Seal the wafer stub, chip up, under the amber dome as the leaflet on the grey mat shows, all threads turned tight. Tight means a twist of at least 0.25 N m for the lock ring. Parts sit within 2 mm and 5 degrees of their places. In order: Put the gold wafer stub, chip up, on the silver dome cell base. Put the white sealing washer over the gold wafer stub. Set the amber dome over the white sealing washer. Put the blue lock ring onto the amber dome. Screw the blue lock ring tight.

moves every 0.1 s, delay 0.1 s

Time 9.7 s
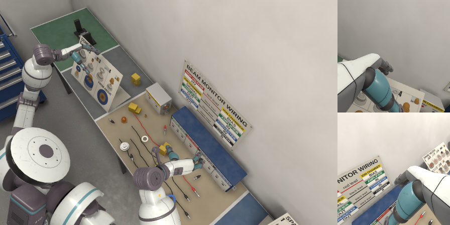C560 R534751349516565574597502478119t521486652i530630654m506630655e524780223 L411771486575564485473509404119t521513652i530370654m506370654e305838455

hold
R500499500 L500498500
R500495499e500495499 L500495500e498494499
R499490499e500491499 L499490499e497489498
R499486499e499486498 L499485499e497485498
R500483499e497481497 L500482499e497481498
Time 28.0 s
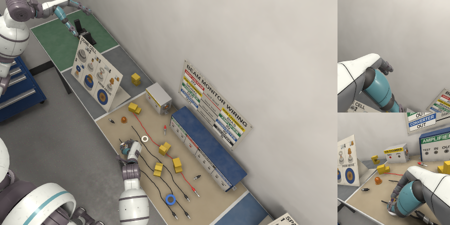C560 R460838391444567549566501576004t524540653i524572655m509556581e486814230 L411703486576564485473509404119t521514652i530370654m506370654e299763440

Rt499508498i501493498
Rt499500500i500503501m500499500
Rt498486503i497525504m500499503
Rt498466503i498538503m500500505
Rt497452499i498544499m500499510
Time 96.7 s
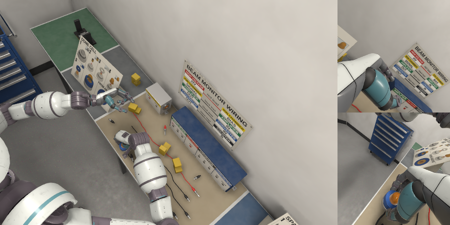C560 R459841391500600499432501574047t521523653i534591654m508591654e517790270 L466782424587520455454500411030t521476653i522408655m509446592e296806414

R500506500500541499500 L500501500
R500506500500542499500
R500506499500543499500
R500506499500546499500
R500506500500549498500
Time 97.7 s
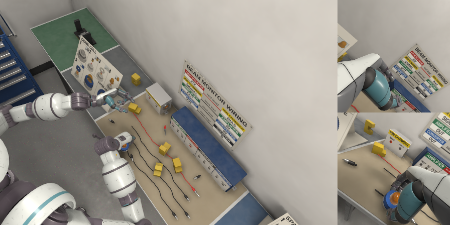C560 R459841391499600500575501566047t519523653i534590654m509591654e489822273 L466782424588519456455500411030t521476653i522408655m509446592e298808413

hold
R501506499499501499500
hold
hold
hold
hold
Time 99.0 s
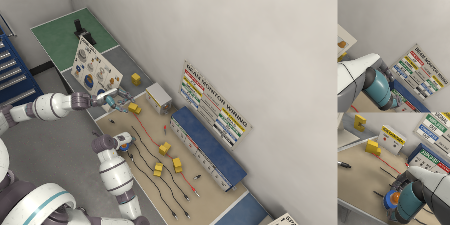C560 R459841391500600500580500561047t519523653i534591655m509591654e485825277 L466782424588519456455500411030t521477653i522408655m509446592e298808413

R499487500499497500500 Lt500508500i500492500
R500475500500492500500 Lt500510500i500490500
R502473499500481500500e525480494 L500499499t500511500i500489500
R502481497500469501500e535472481 Lt500512500i500489500
R503487497500464501500e537468473 Lt500512500i500489500
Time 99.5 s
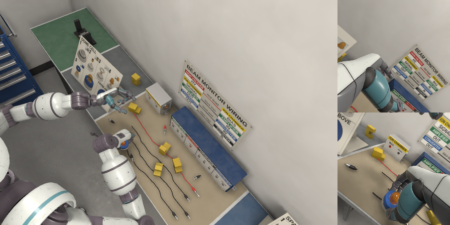C560 R459831391501600499565500576047t521524653i534591655m509591654e490821277 L466781424588519456455500411049t521489654i522394655m509446592e298808413

R503491497500464501500e534466472 Lt500510500i500491500
R503491498501464502500e532464474
R502494497500463502500
R502495496500463502500
R503493498501464502500
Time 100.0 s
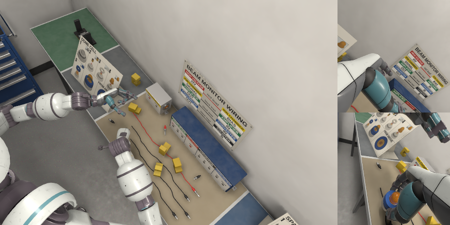C560 R460827389502600499501501600047t521524653i534591655m509591654e508803265 L466782424588519456455500411066t521501654i522384655m509446592e298809413

R503494497501464503500
R504494497500464503500
R504494497500465502500
R504494497500465502500
R506494497500464502500
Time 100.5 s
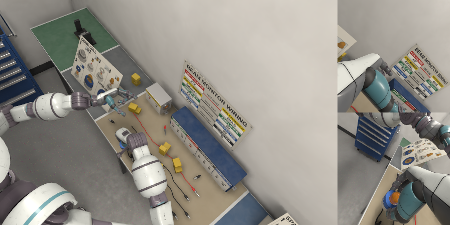C560 R461824387501600500438501579047t521524653i534591655m509591654e518789264 L466781424588519456455500411066t521501654i522384655m509446592e298809413

R506493496499464501500 L500502500500499501500
R507492495499464501500 L504511500501497510500
R509492494499463501500 L506522499503494521500e516492512
R511492492499463501500 L501531498505491528500e520490514
R511492489499464500500 L494539498507488530500e521494511
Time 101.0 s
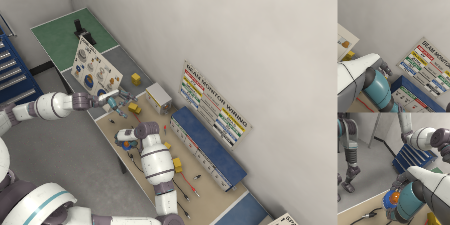C560 R465820384500600500402500521047t521524653i534591655m509591654e520785276 L467789424585538463462494408066t521501654i522384655m509446592e302808415

R509493485499469500500 L484543500510485528500e518500504
R507494482499475500500t501525494 L476544503514482525500e513506497
R503496488499485500500 L469545503519481518500e501513488
R501499495 L465544501524483511500e487518480
L462542494525488503500e470520473
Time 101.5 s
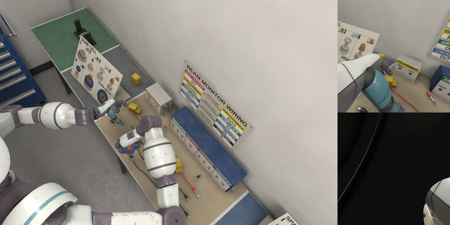C560 R469818377500600501403500477047t520524653i534591655m509591654e521782283 L455814427567574502494508401066t521501654i522384655m509446592e308809414

L464535483523494495500e457517468
R499499501499500500500 L470528466517502486500e449514464
R499499500 L478519451509509479500e448510463
L489513442498514477500e457507467
L500506441489516476500e471505474
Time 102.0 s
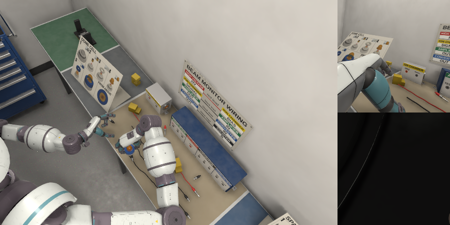C560 R469818377500600499403499477047t520524653i534591655m509591654e521783284 L439827412581554523501537407066t521501654i522384655m509446592e285817398

L510501443481517478500e484506480
L515498447477517481500e493508483
L515494457478514485500e499507488
L512494468482511489500e501508487
L507496482489507494500e500507489
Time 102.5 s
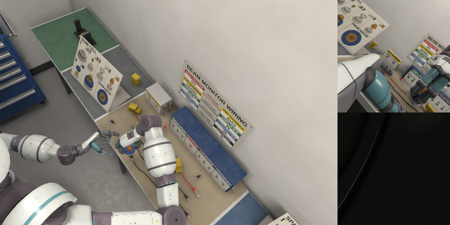C560 R469818377500600499403500477047t520524653i534591655m509591654e521782284 L446824385596523486484506401066t521501654i522384655m509446592e278821387

L502499493e499503495
Le499500500
hold
hold
hold
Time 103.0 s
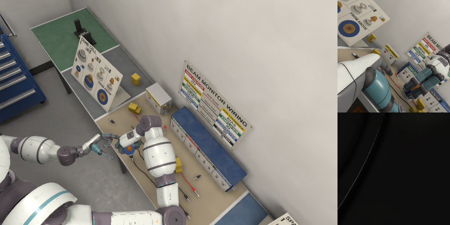C560 R469818377500600499403499477047t520524653i534591655m509591654e521783284 L448823381596519480480500402066t521501654i522384655m509446592e278823384

L499500499
hold
hold
hold
L512499498t500498500i500501500
L523498496501500500500t500496500i500503500
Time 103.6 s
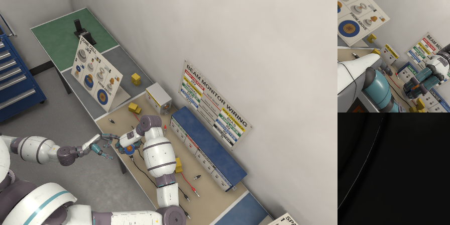C560 R469818377500600499403500477047t520524653i534591655m509591654e521783284 L448823381596519480480500402066t521501654i522384655m509446592e278823384

L528498495501500501500e529510504
L527500496501500501500t500497500i500503500e528508505
L523502496t500497500e525508501
L520504496t500497500i500503500e522508499
L518503496t500497500
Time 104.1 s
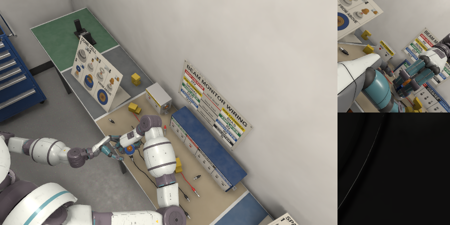C560 R469818377500600499403499477047t520524653i534591655m509591654e521783284 L462824379596520481480501402059t521496654i522388655m509446592e292829385

L515503497t500497500
L509501498t500497500i500502500
L503500499t500497500i500502500
Lt500497500i500502500
Lt500497500i500503500
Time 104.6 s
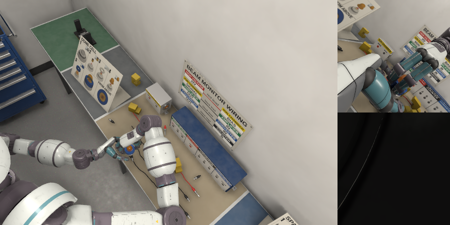C560 R469818377500600499403499477047t520524653i534591655m509591654e521783284 L467824378596520481480501402053t522491654i522391655m509446592e299831383

Lt500497500
Lt500497500
Lt500497500i500503500
Lt500497500
Lt500497500
R500499500500501500500 Lt500497500i500503500
R500499500500507500500 Lt500497500
R500499500500513500500 Lt500497500i500503500
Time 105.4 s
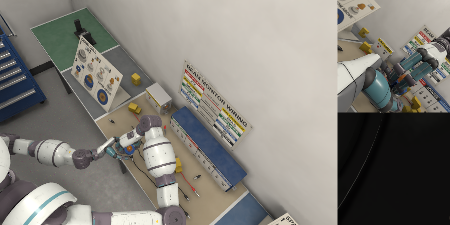C560 R469818377500600499402499478047t520524653i534591655m509591654e521783283 L467824378596520481480501402044t522485654i522396655m509446592e299831383

R500499499500517499500 Lt500496500i500504500
R501500499500518499500
R500499500500519500500 Lt500496500i500504500
R500499500501519501500 Lt500497500i500505500
R501499500501519500500t503525495m500488496 Lt500496500i500505500
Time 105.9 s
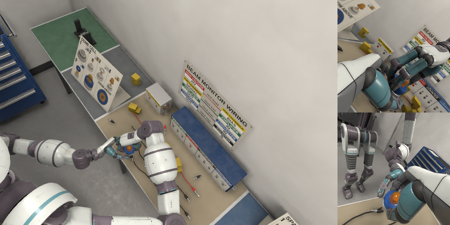C560 R469818377500600498400500509047t520524653i534591655m509591654e522782275 L467824377596520480480501402037t522481654i522402655m509446592e299831383

R500500499500519500500 Lt500496500i500506500
R500499500501519500500 Lt500501500i500502500
R500499500501518500500 Lt501492498i501511498m500500499
R501499500501516500500 Lt501482497i502520496m500501496
R501500500500514500500 Lt502474495i504527494
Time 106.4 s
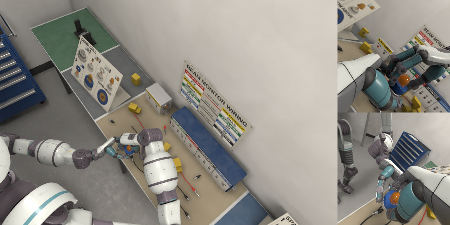C560 R469818377500600499410501543047t520524653i534591655m509591654e522780264 L467824378596520480480501402032t521478653i522406655m509446592e299831384

R501500500500512500500 Lm500500496
R501499500501510500500 Lt502475494i504528493m500500496
L499500500m500500496
Lm500500496
Rt506525495 Lm500500496
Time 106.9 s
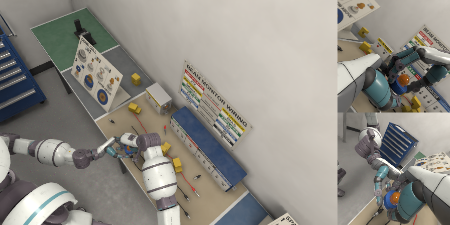C560 R469818377499600499420500559047t518524653i534591655m509591654e522779259 L467824378596520480479501402029t521475653i522407655m509446586e299831384

hold
Lm500500496
hold
hold
Lt503475495m500498499
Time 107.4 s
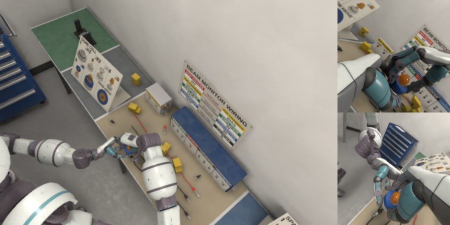C560 R469818377499600500419500559047t519524653i534591655m509591654e522779259 L467824378596520480479501402029t521476653i522407655m509446580e299831384

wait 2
R501499500500501499500t503513498i499493499m500493498
R501498500t500499500i500499500m500499500
R501497500i500501500m500501500
R500497500
R500497500t501500500i499501500m500501500
